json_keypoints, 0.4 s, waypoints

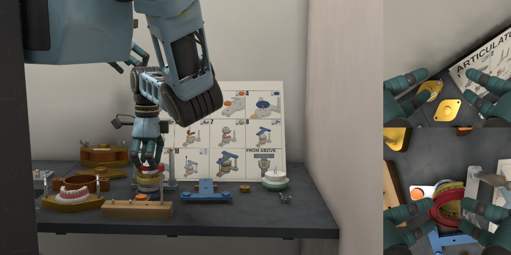R 363 111 74, 0 3 -100, 84 54 2, 33, tips 19 -25 111, 19 25 110, -19 24 110, -19 -25 111. L 512 320 300, 60 12 -79, 5 -99 -11, 49, tips 18 33 116, 19 -33 116, -19 -32 116, -19 32 116. Base. Camera -428 -743 398, 73 65 -19, 66 -75 -1
{"right": {"points": [362.4, 108.1, 193.9, 340.5, 96.9, 73.5, 385.3, 125.6, 74.4], "thumb": [18.6, -24.9, 110.6], "index": [18.6, 24.6, 110.3], "middle": [-18.6, 23.9, 110.2], "ring": [-18.6, -24.6, 110.7]}, "left": {"points": [439.8, 305.7, 394.4, 513.9, 285.5, 295.9, 510.2, 354.2, 303.3], "thumb": [18.5, 32.6, 116.0], "index": [18.6, -32.7, 116.1], "middle": [-18.6, -32.3, 116.1], "ring": [-18.6, 32.5, 116.0]}, "base": [0.0, 0.0, 0.000]}

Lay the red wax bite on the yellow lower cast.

{"right": {"points": [363.6, 107.3, 187.8, 347.3, 100.3, 67.6, 379.6, 121.0, 68.2], "thumb": [18.7, -23.0, 109.6], "index": [18.6, 19.6, 107.7], "middle": [-18.6, 19.8, 108.5], "ring": [-18.6, -20.3, 108.9]}, "left": {"points": [440.2, 305.8, 394.7, 513.8, 285.5, 295.9, 510.2, 354.3, 303.4], "thumb": [18.5, 31.2, 115.3], "index": [18.6, -33.0, 116.2], "middle": [-18.6, -31.9, 116.4], "ring": [-18.6, 32.5, 116.6]}, "base": [0.4, 0.2, -0.001]}
